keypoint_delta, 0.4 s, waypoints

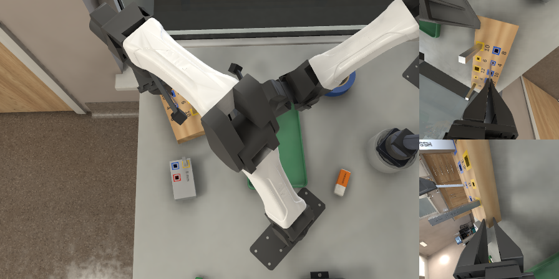R -15 777 277, -76 58 -29, 54 82 21, 17. L -105 716 331, 11 97 23, -91 19 -36, 3. Camera 812, -1 96 29, 100 1 0

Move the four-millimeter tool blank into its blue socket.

R500500500503504501498496499 L501507495503499503494501500
